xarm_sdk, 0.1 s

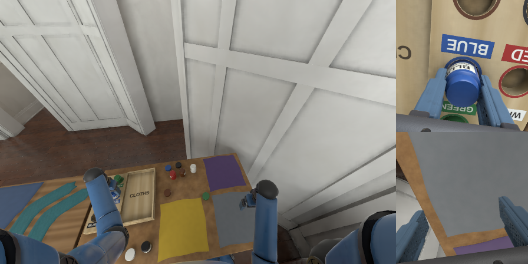R 335 -287 115, 0 0 -100, 0 100 0, 94. L 452 487 54, 0 0 -100, -13 99 0, 41. Base. Camera 132 -3 874, 71 -3 -71, -4 -100 0
right.set_servo_cartesian([335.5, -286.8, 114.7, -180.0, 0.0, -180.0])
right.set_gripper_position(850)
left.set_servo_cartesian([452.0, 487.4, 54.2, -180.0, -0.1, -172.6])
left.set_gripper_position(371)
base.move(0.0, 0.0, 0.0)

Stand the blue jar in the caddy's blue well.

right.set_servo_cartesian([335.5, -286.9, 114.7, -180.0, 0.0, -180.0])
left.set_servo_cartesian([452.3, 487.5, 53.5, -180.0, -0.2, -172.6])
left.set_gripper_position(525)
base.move(0.0, -0.1, 0.0)
